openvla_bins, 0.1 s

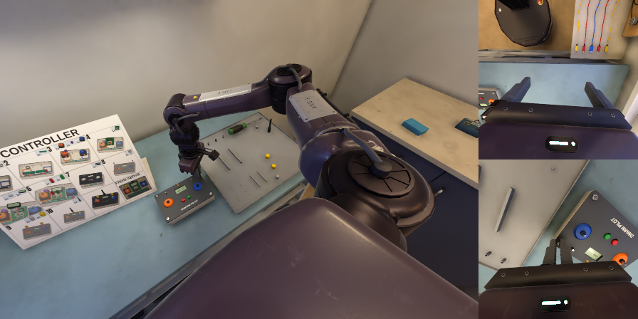R -160 52 722, -1 62 79, -26 76 -60, 8. L -398 319 277, 0 62 78, -85 41 -33, 110. Base. Head -46 52. Camera 648, 0 -62 -78

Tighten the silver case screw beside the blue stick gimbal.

128 128 128 127 156 163 1 128 128 128 128 128 128 255 128 128 128 128 128
